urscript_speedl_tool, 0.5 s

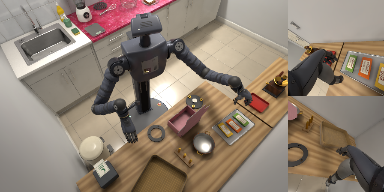R -127 1036 433, 0 100 0, 40 0 -91, 96, tips 15 -12 123, 21 106 124, 4 106 125, -13 107 122, -28 104 102. L 619 1049 635, 1 100 -6, -99 2 12, 57, tips 15 -11 125, 21 -83 126, 4 -83 125, -12 -83 122, -27 -86 109. Base. Camera 1220, -4 82 57, 100 5 0

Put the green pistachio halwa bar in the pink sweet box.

speedl(in_tool([0.000, 0.000, 0.000, 0.00, 0.00, 0.00]), a=5) # right
rq_move(0) # right
set_thumb([0.000, 0.000, 0.000]) # right
set_index([0.000, 0.000, 0.000]) # right
set_middle([0.000, 0.000, 0.000]) # right
set_ring([0.000, 0.000, 0.000]) # right
set_little([0.000, 0.000, 0.000]) # right
speedl(in_tool([0.051, -0.060, 0.054, 0.03, 0.03, -0.73]), a=5) # left
rq_move(104) # left
set_thumb([0.000, 0.000, 0.000]) # left
set_index([0.000, 0.000, 0.000]) # left
set_middle([0.000, 0.000, 0.000]) # left
set_ring([0.000, 0.000, 0.000]) # left
set_little([0.000, 0.000, 0.000]) # left
set_base([0.000, 0.000, 0.000])
